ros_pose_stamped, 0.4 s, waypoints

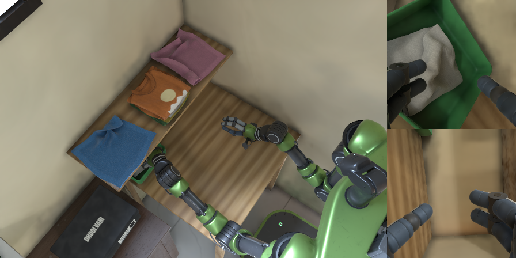R 579 -182 930, 96 26 -4, 4 0 100, 40, tips 0 -30 145, 12 28 146, -12 28 147. L 808 126 910, 72 0 -70, 52 -66 54, 56, tips 0 37 144, 12 -36 148, -12 -35 148. Base. Camera 187 497 2493, 29 -34 -90, -81 -58 -4
right_pose: {position: {x: 0.5787, y: -0.1822, z: 0.9301}, orientation: {x: 0.439, y: 0.571, z: 0.553, w: 0.420}}
right_gripper: {position: 0.0404}
right_thumb: {thumb_x: 0.0000, thumb_y: -0.0295, thumb_z: 0.1453}
right_index: {index_x: 0.0115, index_y: 0.0278, index_z: 0.1464}
right_middle: {middle_x: -0.0115, middle_y: 0.0282, middle_z: 0.1465}
left_pose: {position: {x: 0.8076, y: 0.1262, z: 0.9096}, orientation: {x: 0.840, y: 0.380, z: 0.353, w: 0.161}}
left_gripper: {position: 0.0556}
left_thumb: {thumb_x: 0.0000, thumb_y: 0.0373, thumb_z: 0.1443}
left_index: {index_x: 0.0115, index_y: -0.0356, index_z: 0.1483}
left_middle: {middle_x: -0.0115, middle_y: -0.0353, middle_z: 0.1481}
base: {forward: 0.0000, left: 0.0000, turn_left: 0.000}

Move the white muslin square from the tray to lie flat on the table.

right_pose: {position: {x: 0.5786, y: -0.1823, z: 0.9301}, orientation: {x: 0.439, y: 0.571, z: 0.553, w: 0.420}}
right_gripper: {position: 0.0409}
right_thumb: {thumb_x: 0.0000, thumb_y: -0.0295, thumb_z: 0.1454}
right_index: {index_x: 0.0115, index_y: 0.0283, index_z: 0.1464}
right_middle: {middle_x: -0.0115, middle_y: 0.0283, middle_z: 0.1467}
left_pose: {position: {x: 0.8133, y: 0.1337, z: 0.8829}, orientation: {x: 0.901, y: 0.318, z: 0.278, w: 0.096}}
left_gripper: {position: 0.0545}
left_thumb: {thumb_x: 0.0000, thumb_y: 0.0358, thumb_z: 0.1450}
left_index: {index_x: 0.0115, index_y: -0.0340, index_z: 0.1471}
left_middle: {middle_x: -0.0115, middle_y: -0.0340, middle_z: 0.1466}
base: {forward: -0.0001, left: 0.0000, turn_left: 0.000}
